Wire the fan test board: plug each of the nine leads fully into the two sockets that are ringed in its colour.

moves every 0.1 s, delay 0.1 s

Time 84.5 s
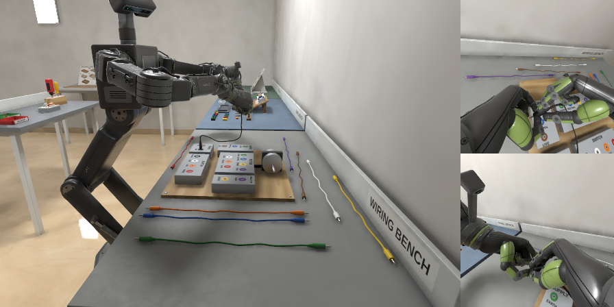C519 R513554549493570571598491518002t515537625i525554626m507554626r490540563l479539556e451522445 L513561552468566432408462506000t517464606i519444607m506455562r490458556l478458551e473524656

hold
Rr500500497l500500498
hold
Rr500501497l500501498 L499499500t502493497i501508496r500499500
Lt501497499i501503499
Lt500501500i500499500r500501500
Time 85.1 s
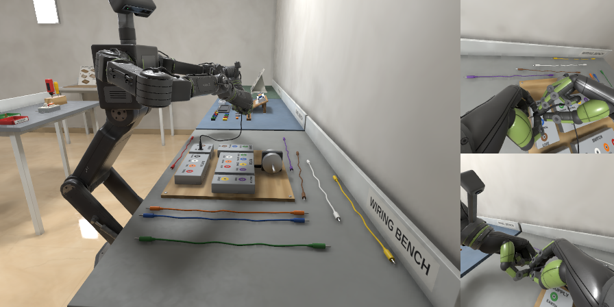C519 R513554549493570571598491518002t515537625i525554626m507554626r490540558l479540553e451522445 L513561552468566432408462506000t517465606i519444607m506455562r490458556l478458551e473524656

Rr499501499l500501499 Lt500503500i500497500r500501500
Lt500504499i499495499
Lt500509500i498489499m500501505r500502502l500501501
Rt502516495r500502499l500501499 Li498491500m500501506r500501506l501502505
Lt500504500i499495500m500500506r500501506l500501504
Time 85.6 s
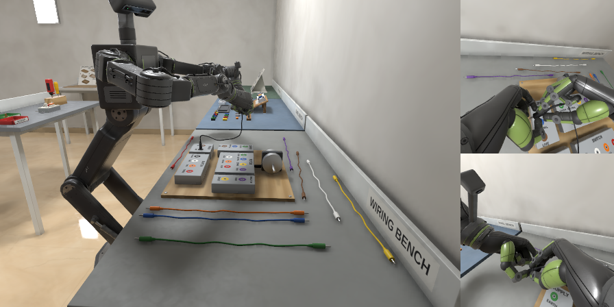C519 R513554549493570571598492518002t514536625i525553626m507554626r490541557l478541551e451522445 L513561552468566432408462506009t517470606i518438607m506455563r490459557l478458551e473524656

Lt501500500i500499501m500500506l500501503
L499498502m500500505r500500502l501502503
L500497504m500501505r500500502l501502503
R499499500 L501496507r500500502
R498499499500499499500 L501495509r500500502
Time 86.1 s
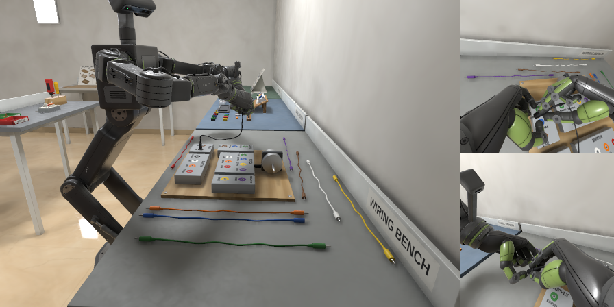C519 R513554549493570571598491518002t514537625i525553626m507554626r490543556l478542551e451522445 L513560553468566432408461506015t517474606i517432608m506456573r490460563l479462557e473524656

R494500496499495497500 L501494510r500500502l500499501
R490501493497492495500 L502493510
R486502489495489493500 L503494511l500499501
R483502487494486492500 L503497513
R482502485494485492500 L505504514l500500501
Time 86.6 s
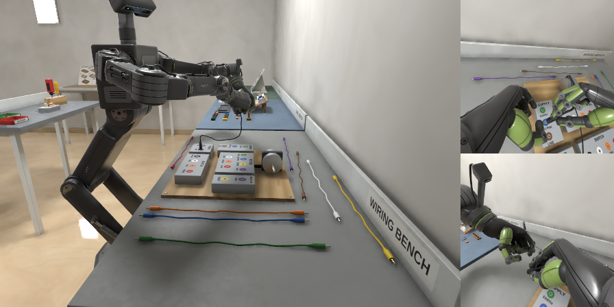C519 R509555546490573567595486529002t514537625i525553626m507554626r490543556l478542551e448519442 L515558558468566432408462506014t517474606i517432608m506457574r490460566l479461559e471522660

R482500486494485491500 L507511514
R482500486494485491500 L507518510
R482500486494484492500 L506524507
R482501486494484492500 L506527503
R481500486494484491500t503517494i497490496m499492496 L505528501e501510495
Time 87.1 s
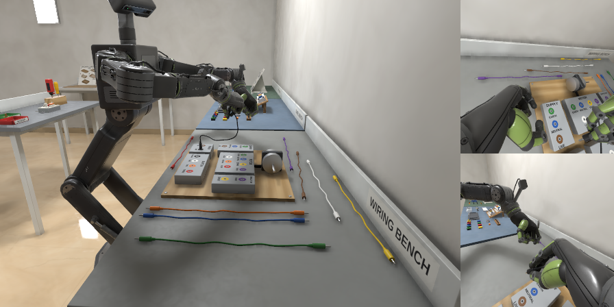C519 R500557537485582555580477556002t514537625i525553626m507554626r490543556l478542551e441518437 L518565564468566432408461506014t517474606i517432608m506457574r490460566l479461560e468526662

R481500485494484491500t502516495 L504527501e501509495
R481500485495485491500 L504524502500500500500
R481500486494485491500i497491497 L503519501
R482500486494485491500 L502512501
R482501486494485492500 L501505501
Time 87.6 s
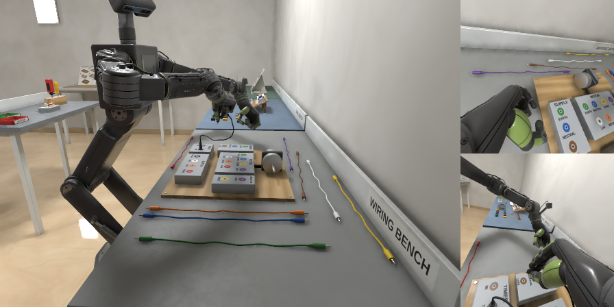C519 R490558529486590542556472578001t513536625i525552626m507554626r490543556l478542551e434519433 L521579564467566432408461506014t517474606i517432608m506457574r490460566l479461560e468531660

R481502486494485492500
R481503486494485491500
R482504487494484491500
R482505487494485492500
R482506487494485492500
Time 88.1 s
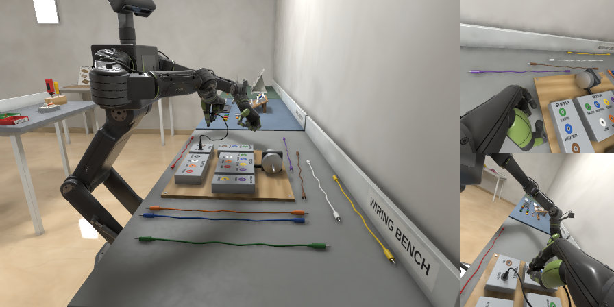C519 R481560520491596528526475593001t513536625i525552626m507554626r490543556l478542551e428518431 L521581565467566432408461506014t517474606i517432608m506457574r490460566l479461560e468532660

R483508487494485492500
R483510488494485491500 L499499501
R485512488494485491500e494496498
R486514490494485492500
R489517493495488493500
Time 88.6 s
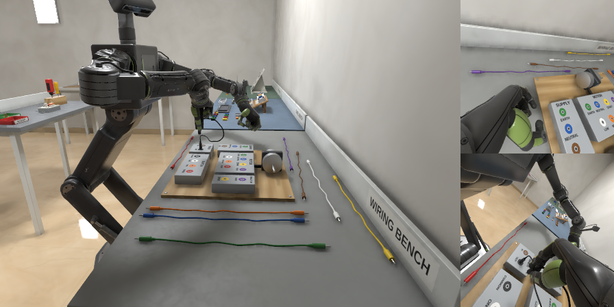C519 R472565512501599517495484599001t513536625i525552626m507554626r490543556l478542551e422517429 L522581565467566432408461506014t517474606i517432608m506457574r490460566l479461560e468532660

R492520495496491495500
R495521497497494497500
R497520499
R498515501
R499510501
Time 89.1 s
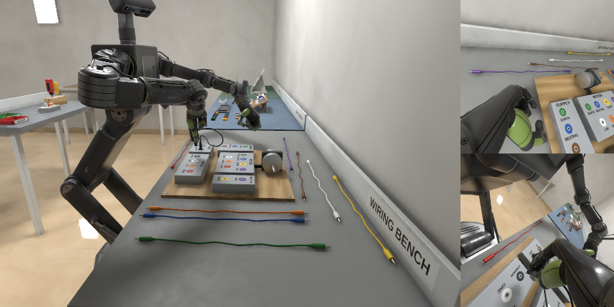C519 R469576510507599511479491597001t513536625i525552626m507554626r490543556l478542551e422519429 L522581565467566432408461506014t517474606i517432608m506457574r490460566l479461560e468532660

hold
hold
R500499500
hold
R499499501
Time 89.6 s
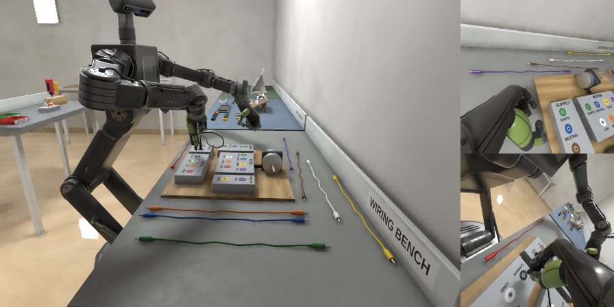C519 R469579510507599511480491597001t513536625i525552626m507554626r490543556l478542551e422520429 L522581565467566432408461506014t517474606i517432608m506457574r490460566l479461560e468532660

hold
hold
hold
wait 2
R500500501499500500500
R500502501
